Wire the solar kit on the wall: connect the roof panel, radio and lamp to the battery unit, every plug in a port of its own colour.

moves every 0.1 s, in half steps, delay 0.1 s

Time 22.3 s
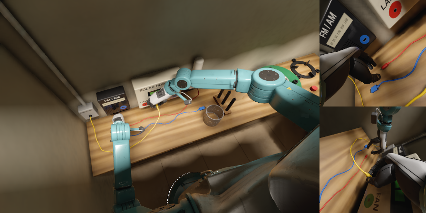C561 R492679352491598520405497470007t517537623i520559625m504560625e585617333 L447695329491600499542503409027t515474624i521433625m504433626e468665238

R501498506i500488495
hold
R499502506
hold
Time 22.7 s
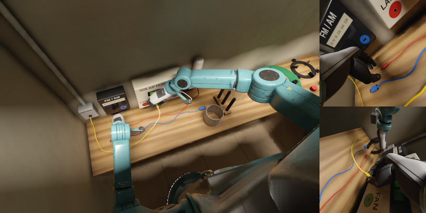C561 R492679353491598520405497470007t516537623i521558625m504560625e585617333 L447695329491600499542503409027t515474624i521433625m504433626e468665238

R498500508
R500500508
hold
hold
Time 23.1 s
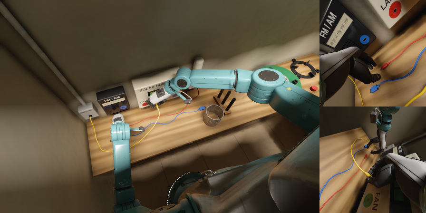C561 R492679353491598520405497470007t517537623i521559625m504560625e585617333 L447695329491600499542503409027t515474624i521433625m504433626e468665238

hold
Rt501525489i499482492m500492497
Rt502533482i498476488m500489495
Ri498476488
Rt502534482i497475488m501488495
R502500511502500500500
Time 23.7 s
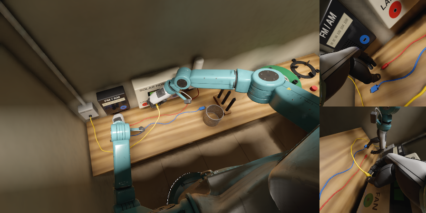C561 R492679353491598520405497470005t517538623i522558625m504559625e585617333 L447695329491600499542503409027t515474624i521433625m504433626e468665238

R502500517502498500500i499474487
R504502519502496500500
R503502521504496501500
R503502521
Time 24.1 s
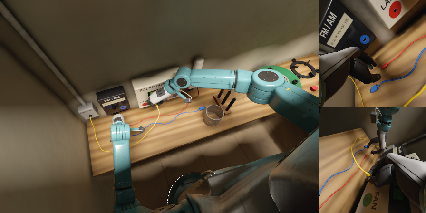C561 R492679353490598520405497468005t517539623i521559625m505560625e584617332 L447695329491600499542503409027t515474624i521433625m504433626e468665238

hold
hold
R504504517
hold
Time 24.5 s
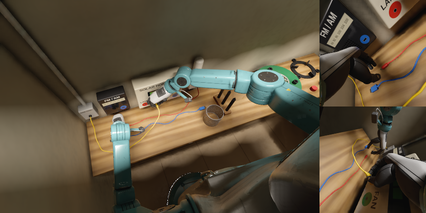C561 R492679354490597520406497467005t518539623i521559625m505560625e584618332 L447695329491600499542503409027t515474624i521433625m504433626e468665238

R504500517
R502496519
R504500519
R506506520
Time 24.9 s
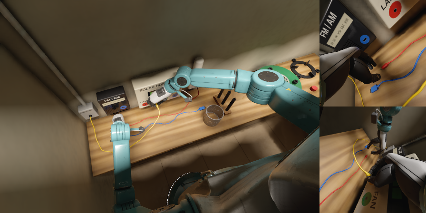C561 R492678354490597520406497467005t518539623i521559625m505560625e584617333 L447695329491600499542503409027t515474624i521433625m504433626e468665238

R504502519t500532483m500487494
R502498519
R503500521
R505506522
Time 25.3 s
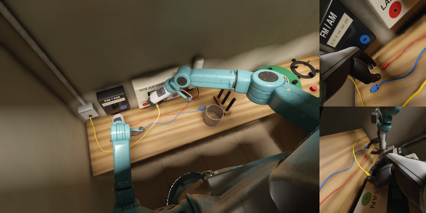C561 R492678354490597520406497467005t517539623i521559625m505560625e584617333 L447695329491600499542503409027t515474624i521433625m504433626e468665238

R503504521
R501498521
R503500521t503533482i499475488m500486493
R505504522
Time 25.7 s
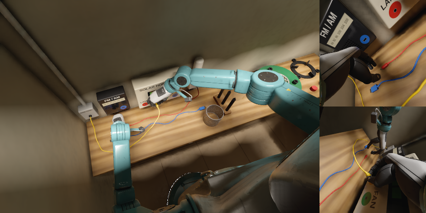C561 R492678354490597520406497467005t518539623i521559625m505560625e584618332 L447695329491600499542503409027t515474624i521433625m504433626e468665238

hold
R503502521
hold
hold
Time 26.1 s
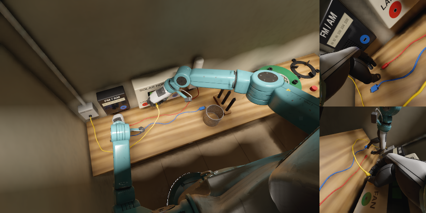C561 R492678354490597520406497466005t518539623i520559625m504560625e584618332 L447695329491600499542503409027t515474624i521433625m504433626e468665238

R506504520
R508506520
R506502520
R504498519
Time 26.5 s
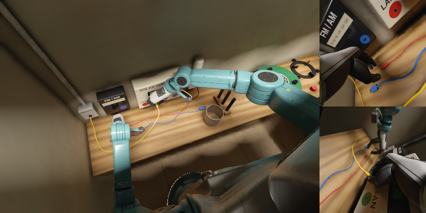C561 R492679354490597520406497466005t518539623i520559625m504560625e584618332 L447695329491600499542503409027t515474624i521433625m504433626e468665238

R505500522
R507506522
R507502522
R503498521
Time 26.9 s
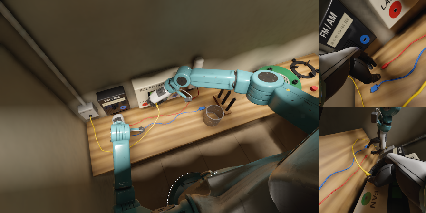C561 R492679354489597520406497466005t518539623i520560625m504560625e584618332 L447695329491600499542503409027t515474624i521433625m504433626e468665238

R505500522
R507504522
R507502522
R506500520
